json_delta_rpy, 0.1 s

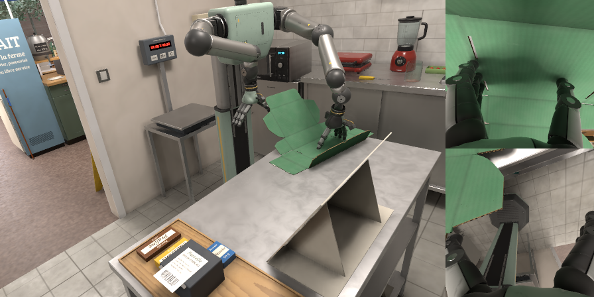R 315 -171 993, 1 1 -100, 2 -100 -1, 126, tips 0 -102 125, 23 102 129, 0 103 129, -23 102 129. L 572 73 879, -21 2 -98, 1 -100 -3, 126, tips 0 76 145, 23 -76 146, 0 -74 147, -23 -74 147. Base. Camera 1393 -991 1516, -78 45 -44, 55 83 -11

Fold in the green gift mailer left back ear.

{"right": {"position": {"x": 16.9, "y": -0.1, "z": 14.7}}, "left": {"grip": 0.93}}
